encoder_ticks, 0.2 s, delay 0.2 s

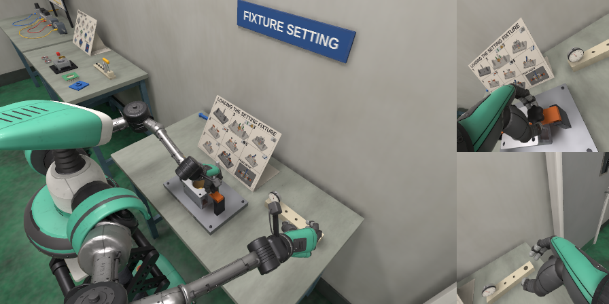R joints 48 129 -56 113 131 -16 43, 437 -526 288, 59 49 -64, 64 -77 1, 44, tips 15 17 124, 24 76 125, 7 77 125, -10 40 66, -21 39 59. L joints 101 -8 -93 90 61 -100 110, 413 -167 154, 0 0 -100, -97 -25 0, 31, tips 15 -24 124, 24 -70 125, 6 -70 126, -9 -40 60, -21 -40 54. Torso joints 275. Base. Camera 8 -691 963, 50 53 -68, 73 -68 0
2595,3515,1413,3335,3544,1866,2535,44,15,17,124,24,76,125,7,77,125,-10,40,66,-21,39,59,3195,1955,986,3069,2739,914,3303,31,15,-24,124,24,-70,125,6,-70,126,-9,-40,60,-21,-40,54,275,0,0,2048

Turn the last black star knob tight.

2595,3514,1413,3335,3544,1866,2535,45,15,17,124,24,77,125,6,76,125,-10,40,66,-21,39,59,3188,2088,988,3197,2698,1133,2996,17,16,-39,120,23,-61,124,6,-61,123,-9,-41,57,-21,-41,52,275,0,0,2048
